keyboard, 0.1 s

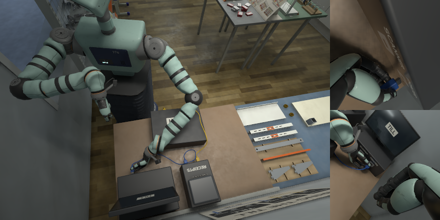R -247 683 346, 0 100 0, 26 0 -97, 0, tips 8 35 103, 19 38 104, 3 43 106. L -151 879 140, -85 1 -53, -5 -100 6, 7, tips 12 -30 104, 17 -50 104, 3 -49 104. Base. Camera 926, 2 87 49, 100 -2 0

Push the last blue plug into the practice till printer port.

L> x7
